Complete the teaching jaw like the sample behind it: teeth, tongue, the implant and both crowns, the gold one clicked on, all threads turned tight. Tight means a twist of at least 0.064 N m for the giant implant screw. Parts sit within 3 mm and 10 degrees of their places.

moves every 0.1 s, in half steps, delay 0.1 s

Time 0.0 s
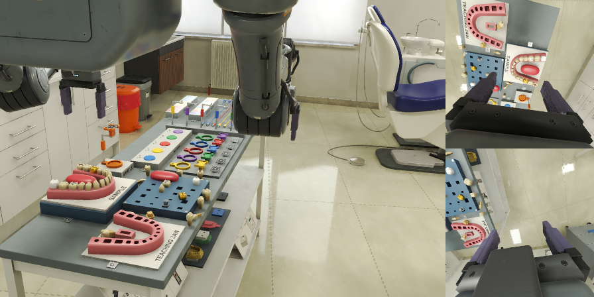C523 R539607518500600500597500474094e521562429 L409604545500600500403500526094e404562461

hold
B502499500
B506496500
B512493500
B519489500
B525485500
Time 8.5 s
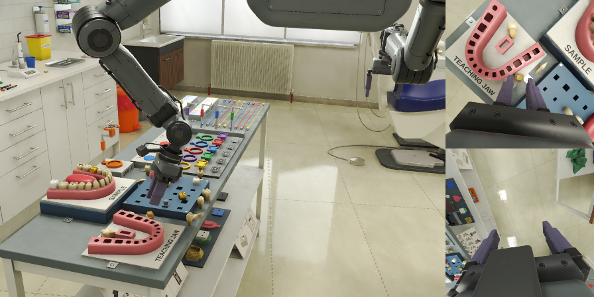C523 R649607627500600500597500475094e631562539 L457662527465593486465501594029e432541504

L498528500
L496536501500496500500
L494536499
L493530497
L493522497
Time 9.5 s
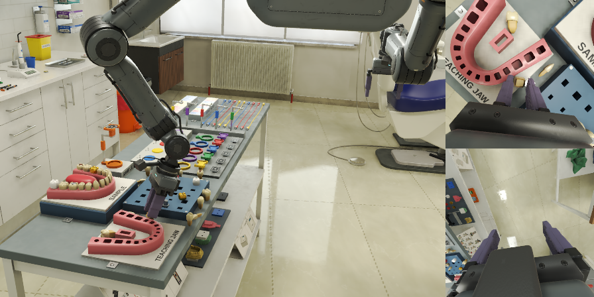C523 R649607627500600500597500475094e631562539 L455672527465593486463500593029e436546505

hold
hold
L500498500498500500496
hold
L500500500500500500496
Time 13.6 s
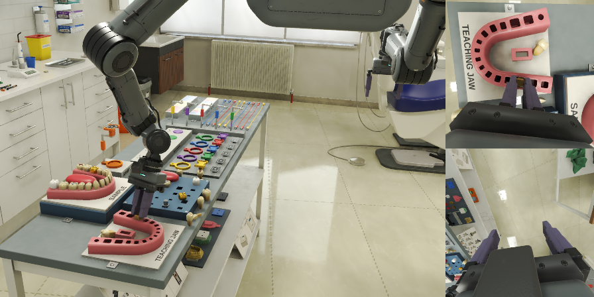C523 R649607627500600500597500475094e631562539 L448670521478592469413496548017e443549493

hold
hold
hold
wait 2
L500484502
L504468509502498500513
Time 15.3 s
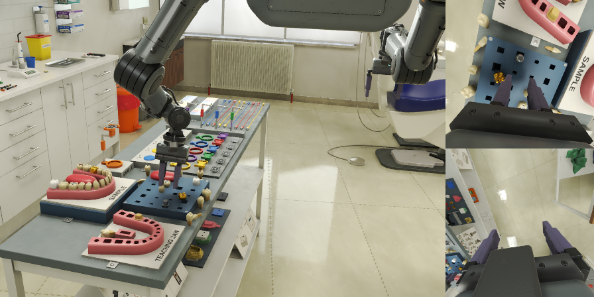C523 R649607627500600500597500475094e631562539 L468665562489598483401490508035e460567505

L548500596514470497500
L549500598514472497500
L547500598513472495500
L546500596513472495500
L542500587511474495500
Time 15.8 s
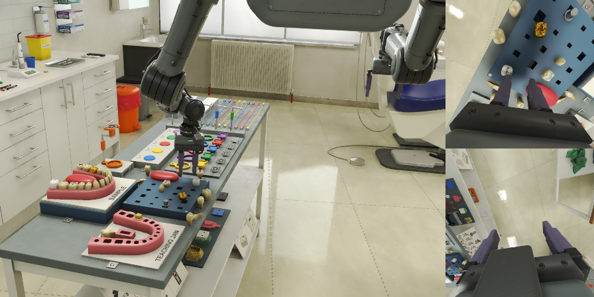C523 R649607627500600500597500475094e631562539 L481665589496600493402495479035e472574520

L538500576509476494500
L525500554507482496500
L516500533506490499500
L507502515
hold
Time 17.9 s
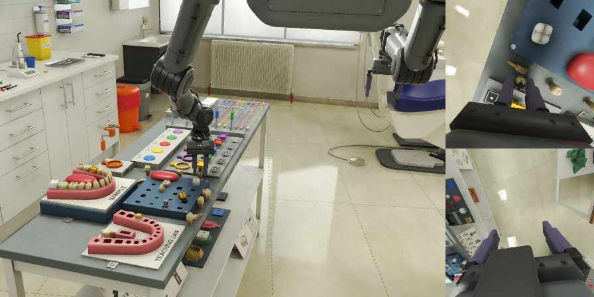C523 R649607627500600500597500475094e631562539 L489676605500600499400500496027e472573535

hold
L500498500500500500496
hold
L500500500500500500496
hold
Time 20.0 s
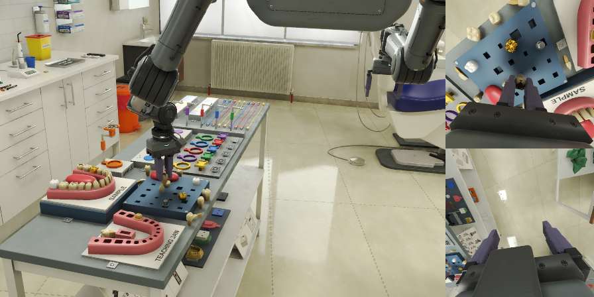C523 R648607627500600500597500475094e631562539 L458661561501600500420500440022e466564486

L439506413500466500500
L439506413500466500500e505472448
L442504415500466502500
L445502422500470502500
L454504433500474500500
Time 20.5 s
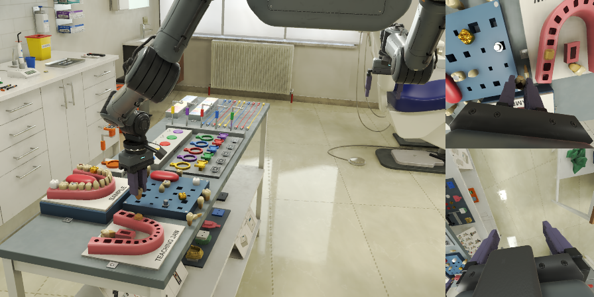C523 R648607627500600500597500475094e631562539 L443663539500600500441500419022e468559475

L467502452500480500500
L479502470498488500500
L491502488498494500500
L498500498500498500500
hold
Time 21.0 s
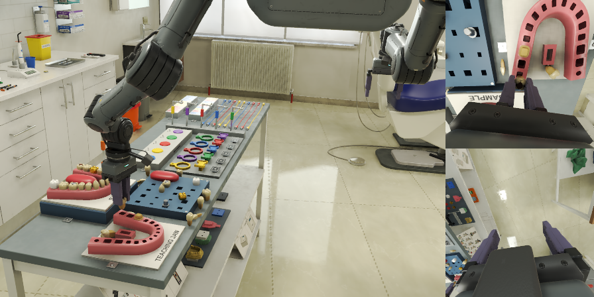C523 R648607627500600500597500475094e631562539 L435663528500600500455500411022e469556471

L500500500
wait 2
L500508502
L498518502500498500500
L498520502
L500518502
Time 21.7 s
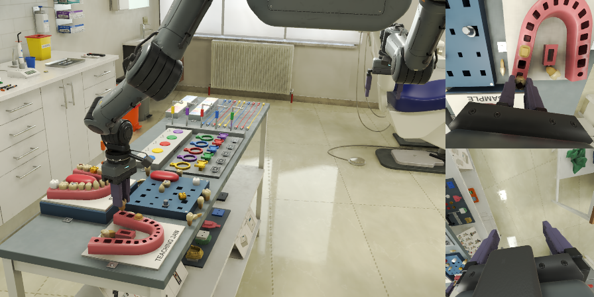C523 R649607627500600500597500475094e631562539 L435666528500600500455500410022e469557472

L500518500
L500520500
L500520500
L500520500
L500512500
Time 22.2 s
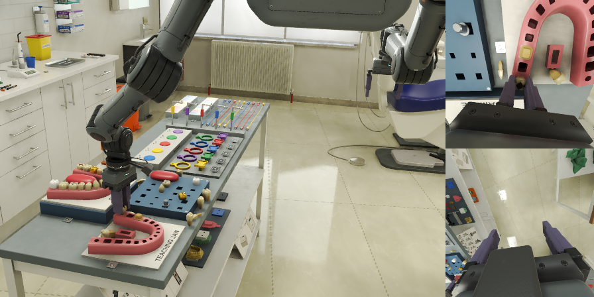C523 R649607627500600500597500475094e631562539 L435671528500600500455500410022e469559475

hold
hold
L500500500500500500510
L500500500500500500506
hold
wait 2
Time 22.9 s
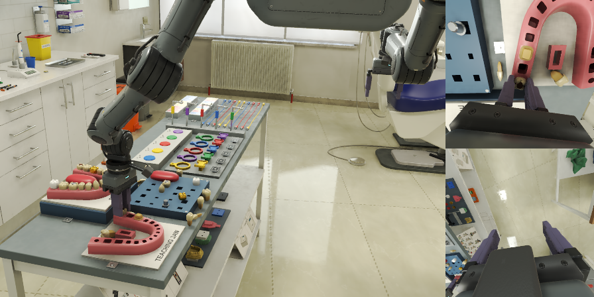C523 R649607627500600500597500475094e631562539 L435672528500600500455500410028e469559475

hold
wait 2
L502482502500502500500
L506466507500508500497
L515468521499526496500
L528480541501546494500
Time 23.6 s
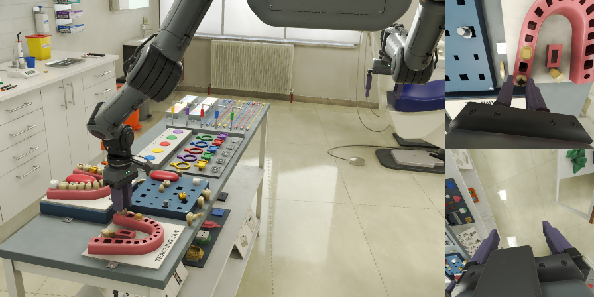C523 R648607627500600500597500475094e631562539 L436668529501600500451500413028e469558473

L536490551500560492500
L541496552500564490500
L541498554500566490500
L541498556502566489500
L541498554504564489500
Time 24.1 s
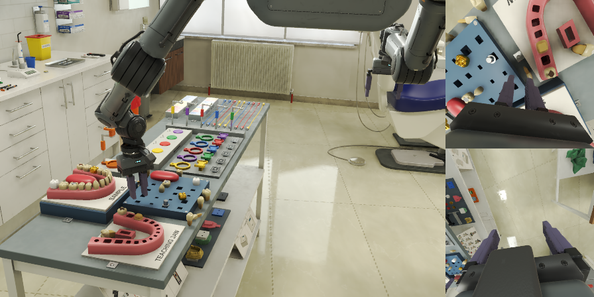C523 R649607627500600500597500475094e631562539 L448665545509600497409507460025e458557483

L541498554504564489500
L541498554504566489500
L541498554506566488500
L541498554507564486500
L541498552507564486500
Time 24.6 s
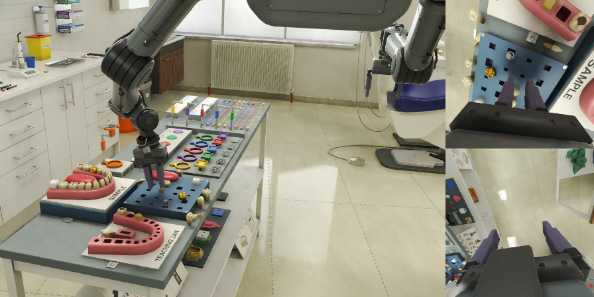C523 R648607627500600500597500475094e631562539 L458665558516599494403517516025e451558496

L539498555509564488500
L539498555511564487500
L541498554511564485500
L541496554513562485500
L541496556515562484500
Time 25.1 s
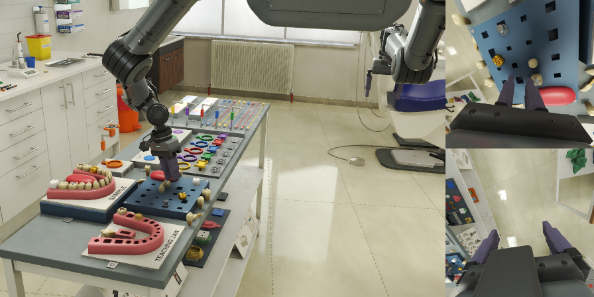C523 R649607627500600500597500475094e631562539 L470664574525596491437523574025e447560517

L541498554515564484500
L541498554515562486500
L541498554517562486500
L541498554519562483500
L539496555519560483500
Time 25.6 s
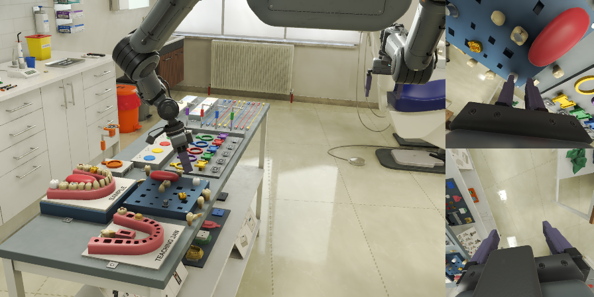C523 R649607627500600500597500475094e631562539 L480664588532594489488516598025e449560532

L538496551519558485500
L535500545517552486500
L523512530512534489500
L512520516507518494500
L505514503
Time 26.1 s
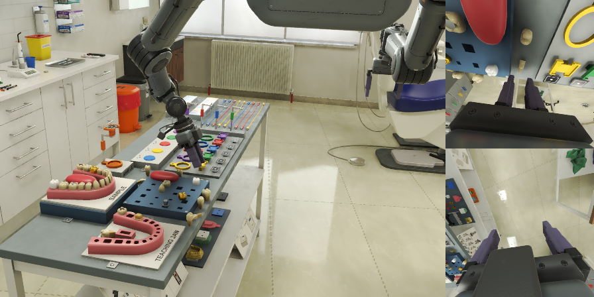C523 R648607627500600500597500475094e631562539 L489666599538591487533500594025e457560549

L500504502
hold
hold
hold
hold
L500500500e492490508
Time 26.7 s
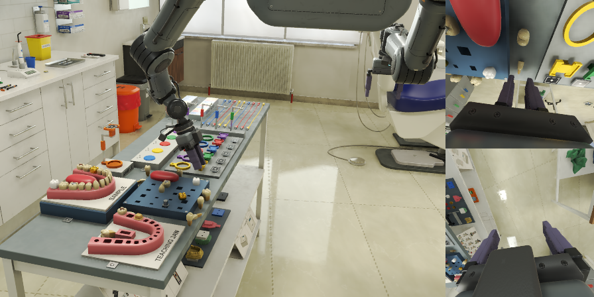C523 R649607627500600500597500475094e631562539 L489666599538591487533500594025e457560549

Le481480517
Le480476519
Le482476520
Le484476520
Le484476522
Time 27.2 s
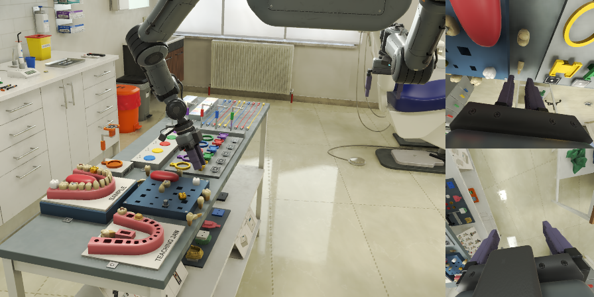C523 R649607627500600500597500475094e631562539 L489666599538591487533500594025e453554554

Le486476522
L500500500e488476521
Le491476523
Le493476522
Le493476522
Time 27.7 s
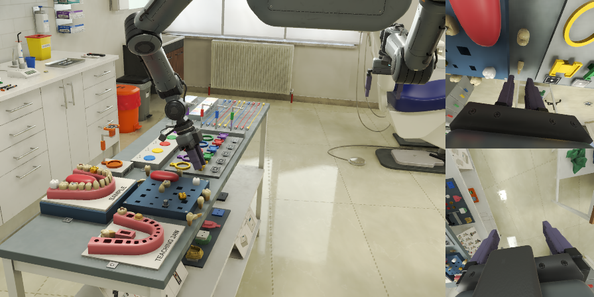C523 R649607627500600500597500475094e631562539 L489666599538591487533500594025e450547560

Le495478522
Le497478521
Le499478523
Le501478522
Le501480522
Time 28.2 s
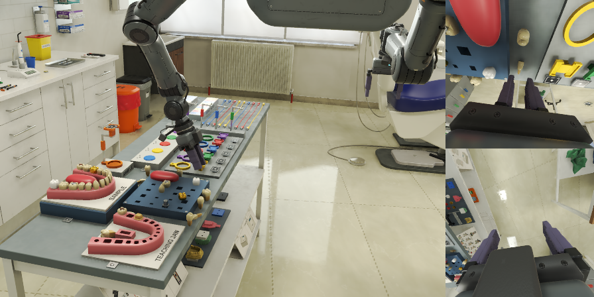C523 R649607627500600500597500475094e631562539 L489666599538591487533500594025e449541566

L500506500499500496500e506490519
L502518498495500489500e523512513
L505532497492500481500
L507546496490500476500
L505548497493500477500
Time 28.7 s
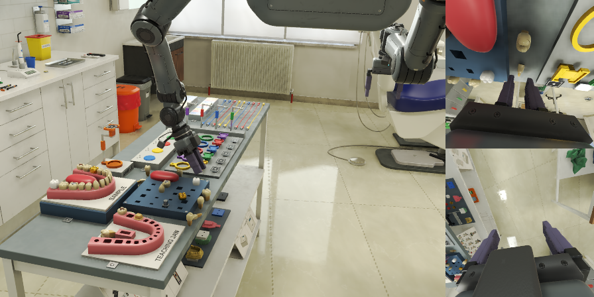C523 R648607627500600500597500475094e631562539 L490673599550585482533501594025e459548570

L503538497497500486500e578554499
L500528500e554536496
Le528518496
hold
hold
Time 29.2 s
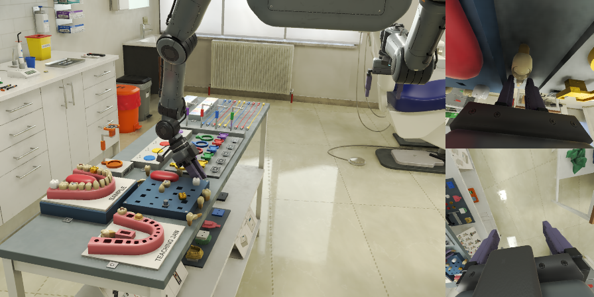C523 R649607627500600500597500475094e631562539 L490679599555581481533500594025e472556570

L500502500500500500496
hold
L500500500
hold
L498500500500500500496
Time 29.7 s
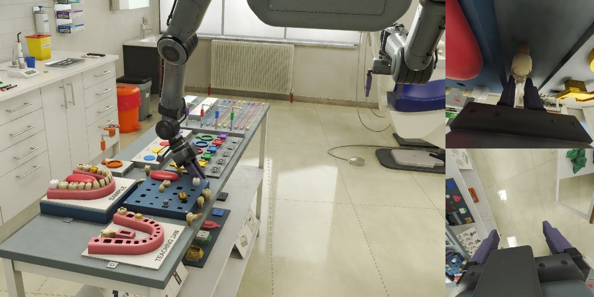C523 R648607627500600500597500475094e631562539 L490679599555581481533500594021e473557569

hold
L502500500500500500496
hold
L498500500500500500496
L500500500
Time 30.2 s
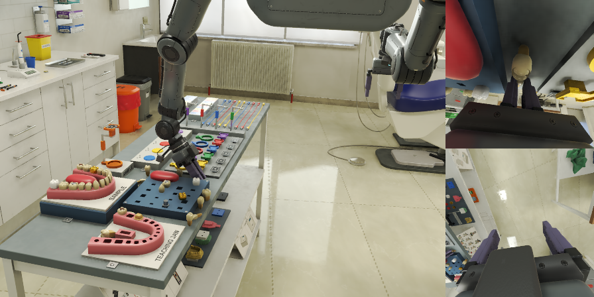C523 R648607627500600500597500475094e631562539 L490679599555581481533500594014e473557569

L500500500500500500496
L500500500
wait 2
L500482500
L500460498
L492440494505504497500
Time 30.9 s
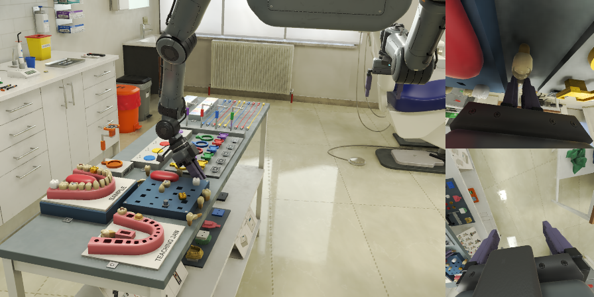C523 R649607627500600500597500475094e631562539 L491677599555581481533500594013e465552570

L494432481511512493500
L488442458524526488500e403434471
L483460436537540483500
L480478420545546482500
L479492417547546483500
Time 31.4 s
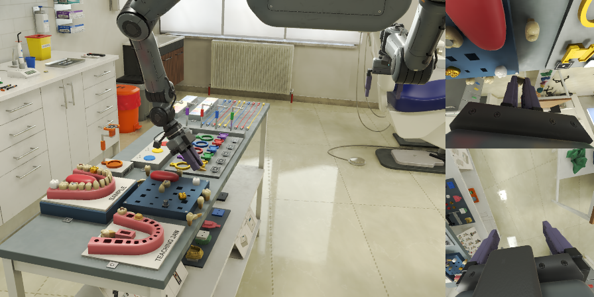C523 R648607627500600500597500475094e631562539 L487663588558580486553476581013e441536561

L477496419549546483500
L476496419550548485500
L476496419552548486500
L477498419552546486500
L477498417553544488500
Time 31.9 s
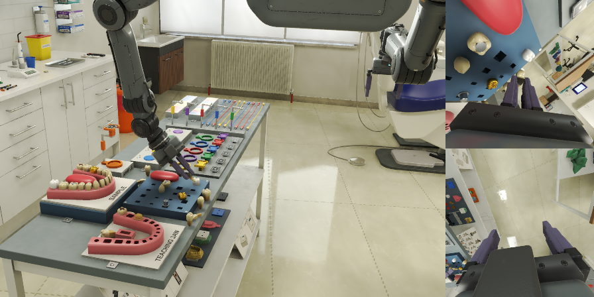C523 R648607627500600500597500475094e631562539 L481661568564576494572442537013e433532552

L476496419555544490500
L476496419555544491500
L476496419555542491500
L477496419558542493500
L477496419558542495500
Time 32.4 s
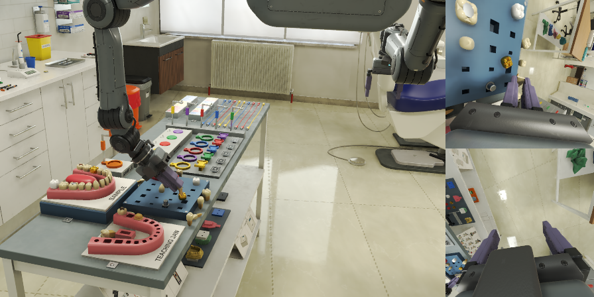C523 R649607627500600500597500475094e631562539 L473660543572570505566434466013e430534541

L478496421559540497500
L476496419559540497500
L476496419559538497500
L476496421559536499500
L479496425555532500500
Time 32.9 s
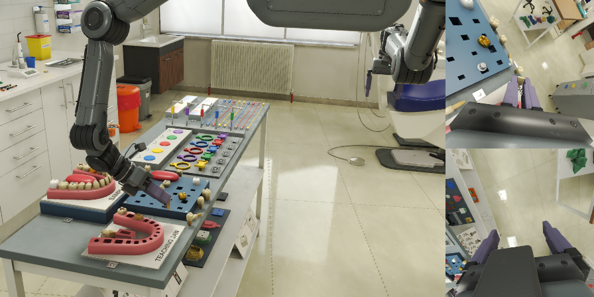C523 R648607627500600500597500475094e631562539 L467659523577563512544462419013e432541530

L481496435549528501500
L487496454537520502500
L494498473523512501500
L495500489510506500500
hold
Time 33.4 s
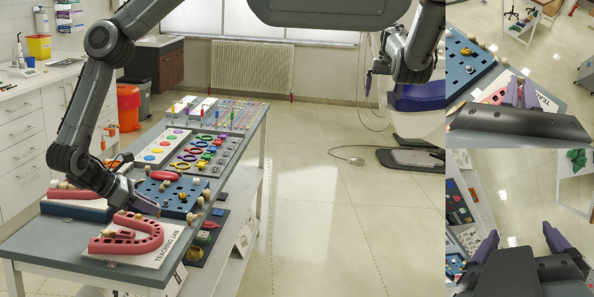C523 R649607627500600500597500475094e631562539 L463658508580557518523499403013e438550512

hold
hold
hold
L502512500499496504500
L504524499500492508500
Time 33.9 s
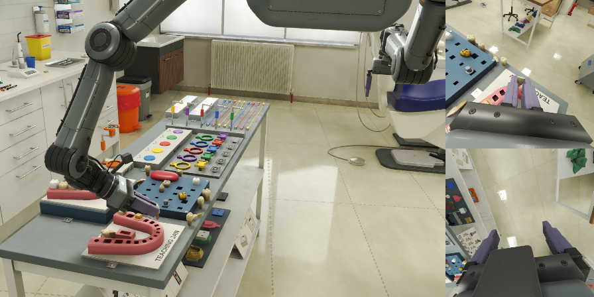C523 R648607627500600500597500475094e631562539 L463659508580557519523500403013e439551511

L506528501500492508500
L502526502497494507500
L500522502
L500518500
L502516500
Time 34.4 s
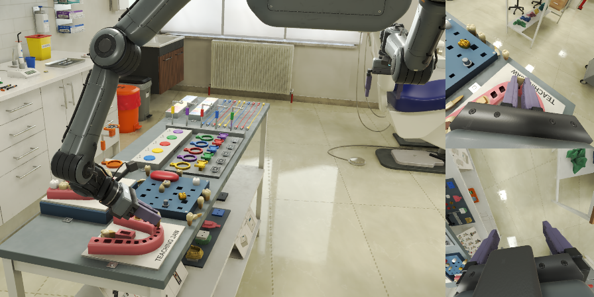C523 R648607627500600500597500475094e631562539 L464665508576562522528500404013e442554509

L500514500
L498516500
L498518500
hold
hold
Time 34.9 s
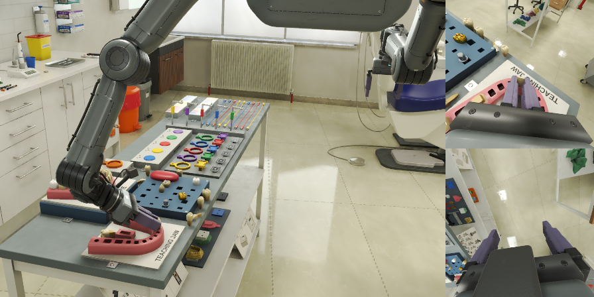C523 R649607627500600500597500475094e631562539 L463670508576562522528500404014e449559503

hold
L500500500500500500510
L500500500500500500507
hold
hold
hold
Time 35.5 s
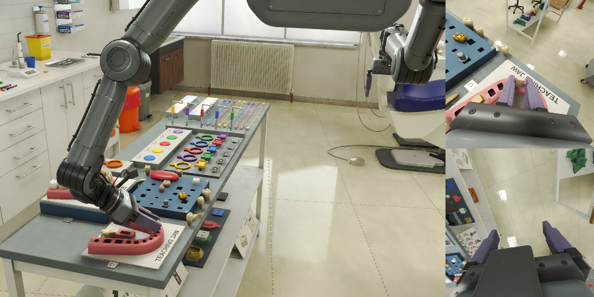C523 R649607627500600500597500475094e631562539 L463670508576562522528500404024e449559503

hold
hold
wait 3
L500484502
L501468506
L493458514493494506500
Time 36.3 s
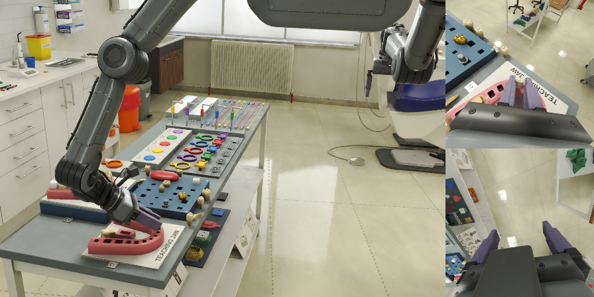C523 R649607627500600500597500475094e631562539 L464667508576562522528500404021e447558505

L486458518484488510535
L472478531471478519500
L469504542461470527500
L468516550458464530500
L466518549460462532500
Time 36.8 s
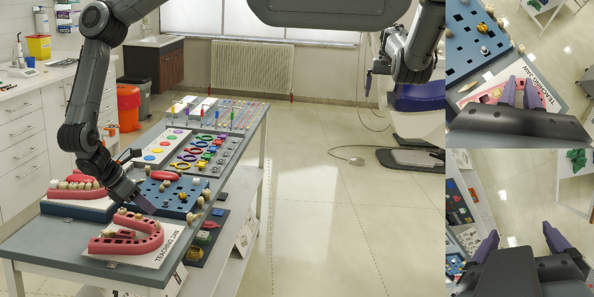C523 R649607627500600500597500475094e631562539 L457663518556581518551483416029e429537532

L466520547464460533500
L466520551469458534500
L464520551471456535500
L462518550473456537500
L464516547479456535500
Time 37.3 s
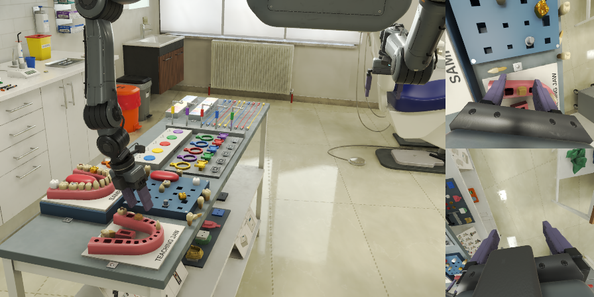C523 R648607627500600500597500475094e631562539 L448668530525596508582483446056e426527540

L469516542483460533500
L476512530487470525500
L484506522494480518500
L492502510498490509500
L498502502
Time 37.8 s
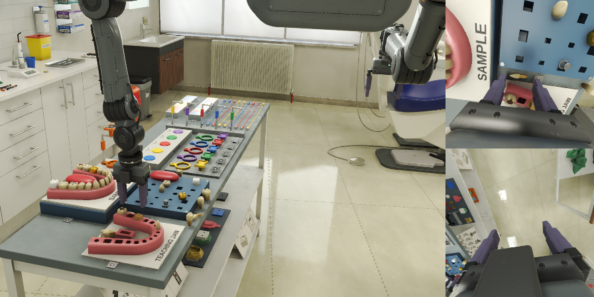C523 R649607627500600500597500475094e631562539 L441671539500600501596500473056e427526544

hold
hold
hold
L500514500
L500528500
L502536502
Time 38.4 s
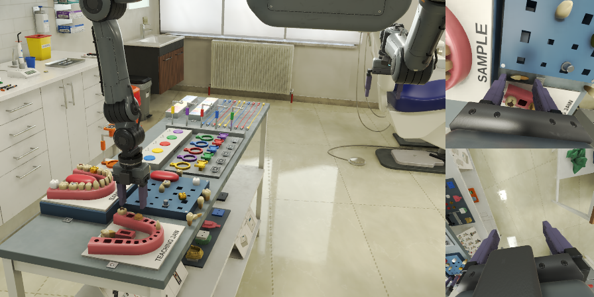C523 R648607627500600500597500475094e631562539 L441674539500600501596500474056e429529544

L498538502
L500532500
L502524500
L500512500
hold
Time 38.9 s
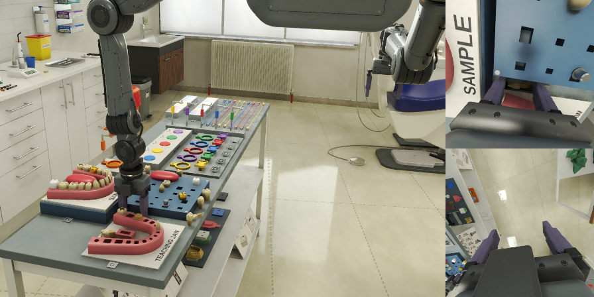C523 R649607627500600500597500475094e631562539 L441681539500600501596500474056e432536544

hold
L500500500498500500496
hold
hold
hold
L500500500500500500496
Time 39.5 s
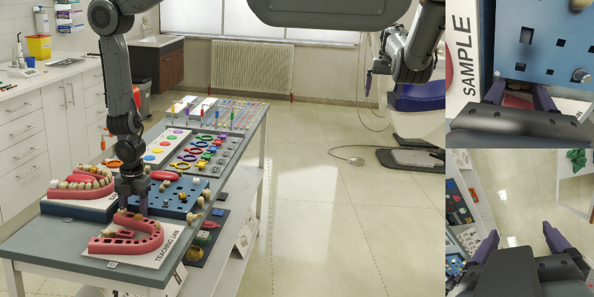C523 R649607627500600500597500475094e631562539 L441681539500600500596500474052e432536544

hold
L500500500500500500496
hold
L500500500500500500496
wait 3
L500482500
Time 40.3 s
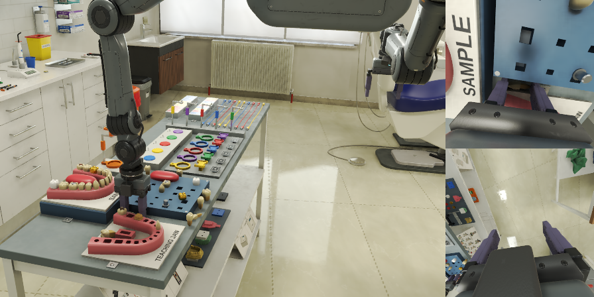C523 R649607627500600500597500475094e631562539 L441681539500600500596500474046e432536544

L500462500500496500500
L499448506500482500500
L502448510500466500500
L505464513500450500500
L507484515500438500500
